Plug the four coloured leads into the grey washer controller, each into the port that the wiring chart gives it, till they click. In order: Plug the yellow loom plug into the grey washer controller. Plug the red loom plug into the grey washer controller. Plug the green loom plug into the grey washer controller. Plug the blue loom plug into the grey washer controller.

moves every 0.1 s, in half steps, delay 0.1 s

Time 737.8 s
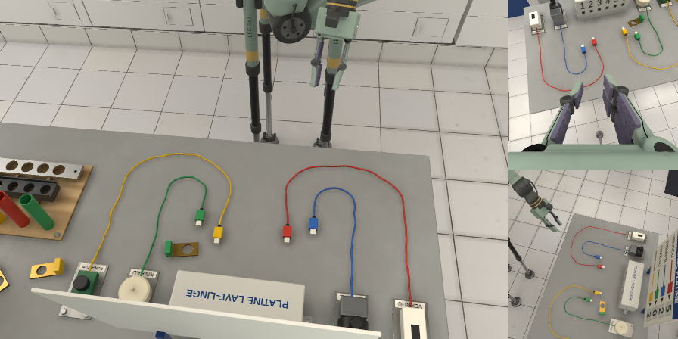C554 R531672430481580444407503535034e603661523

R411538438492490503500
R411538438492490505500e473452402
R411538438494488504500e474480368
R413538438494488504500e471512346
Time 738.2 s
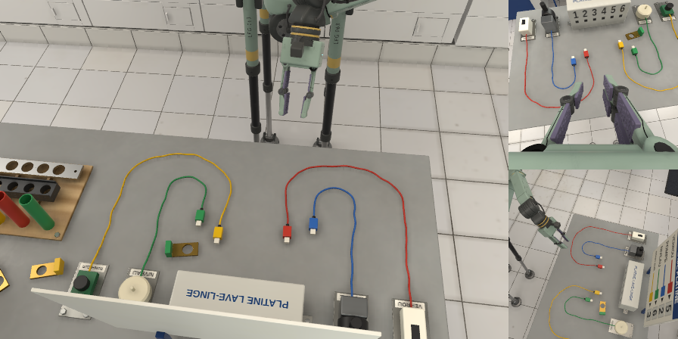C554 R513680417484578439404502528034e599650504

R413538438494490502500e459522345
R411536436494490502500e447526349
R411536436494490502500e434514368
R411538438494492502500e426508387
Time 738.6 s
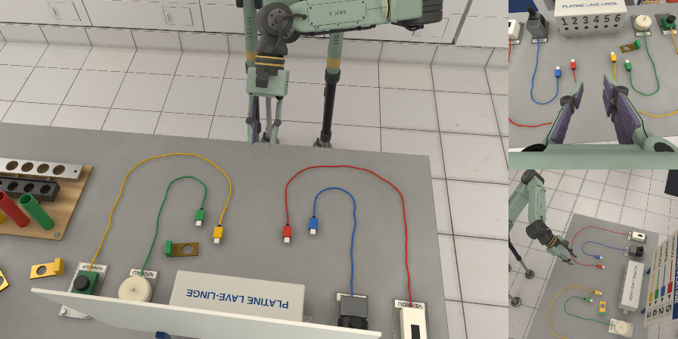C554 R495688404487576436402501521034e590653472

R413536440494492502500e422524391
R415536440496492502500e421524404
R426534447496494502500e428514427
R437528455
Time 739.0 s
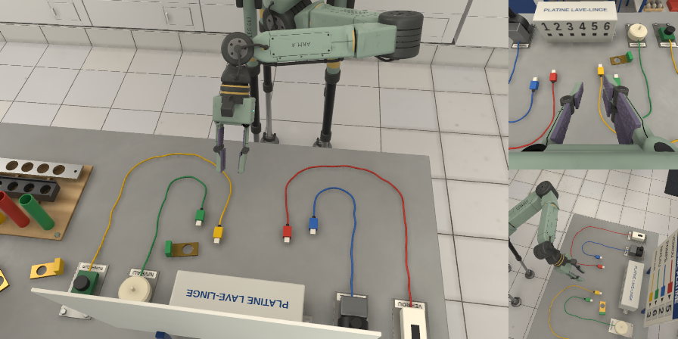C554 R475696391490574433401500515034e570657447

R451520467
R468514478
R483508487
hold
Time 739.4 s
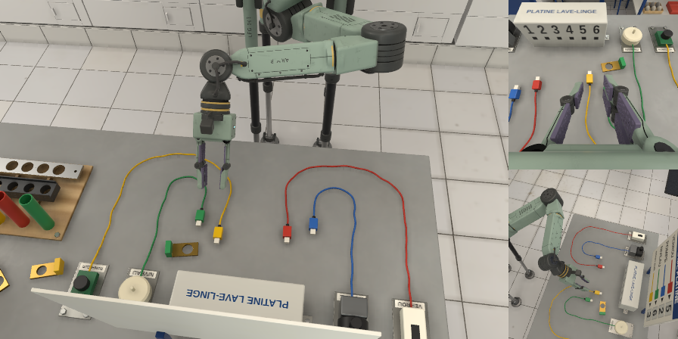C554 R468699386490573433401500514034e564657441

hold
hold
hold
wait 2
R501508490
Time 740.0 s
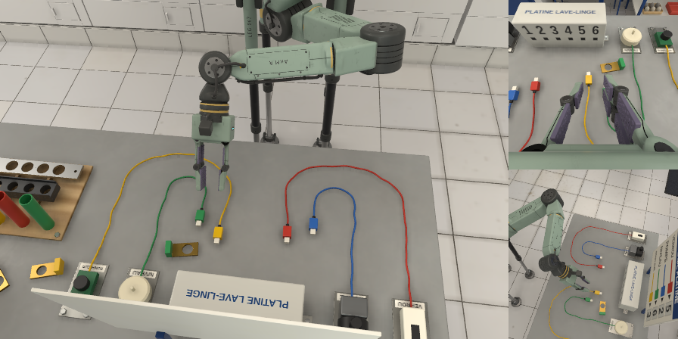C554 R468700386490573433401500514034e563658441

R503520480498498500500
R504534468
R505542460496496500500
R505544458
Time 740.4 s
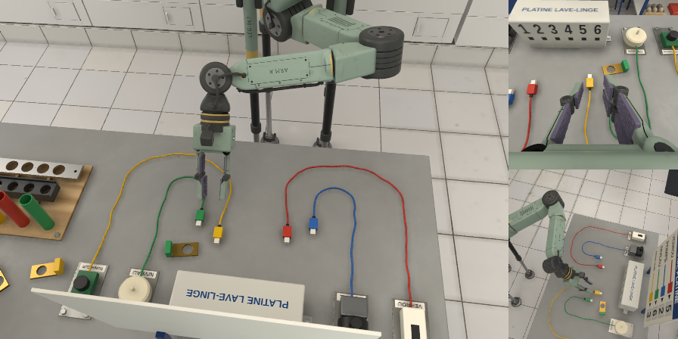C554 R468704381491573432401500513034e563660440

R505544464496498500500
R504538474498498500500
R503532486
R499522492
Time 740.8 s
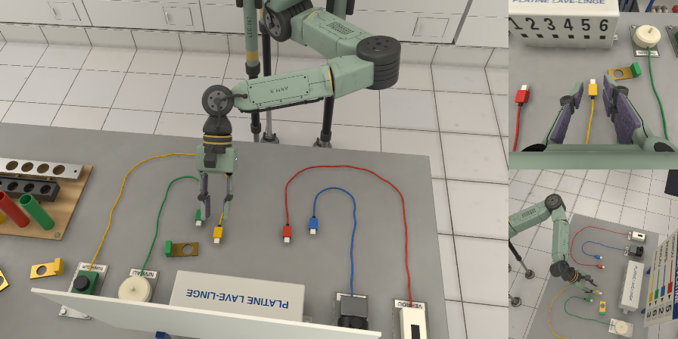C554 R469713374492571430401500511034e562665438

R502516498
R500508500
hold
hold
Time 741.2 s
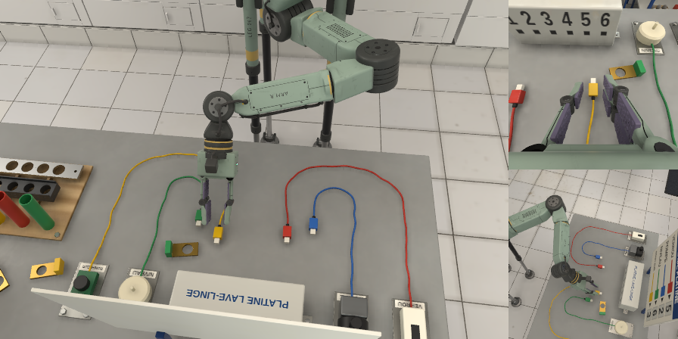C554 R469716373492571430401500511034e562667437

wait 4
R500512498
R500526496
R500534494
R500528496
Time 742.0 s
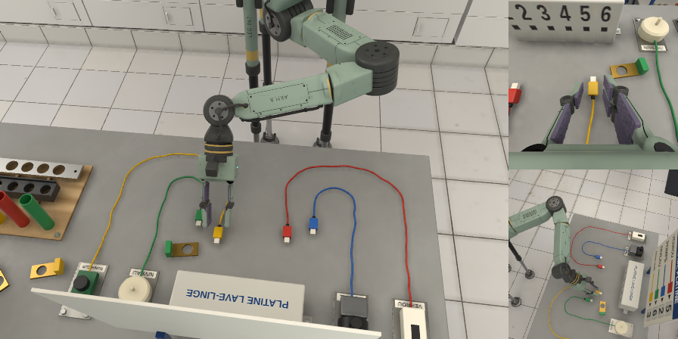C554 R469720372492571430401500511034e561669436

R500520498
R500514500
hold
hold
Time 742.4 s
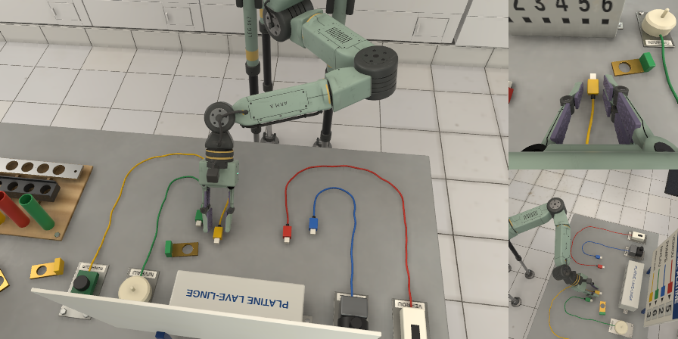C554 R469724372492571430401500511034e561671436

hold
R500500500500500500466
hold
hold
hold
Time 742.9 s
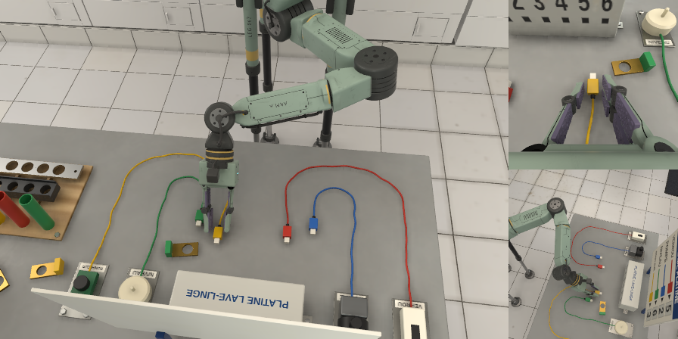C554 R469724372492571430401500511023e561671436

hold
hold
hold
hold
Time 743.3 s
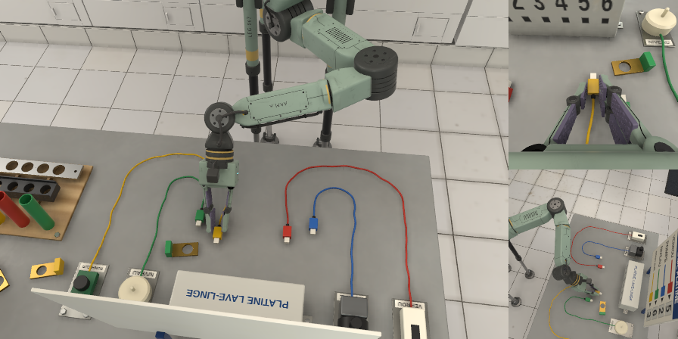C554 R469724372492571430401500511019e561671436

hold
hold
R502484498
R506470494
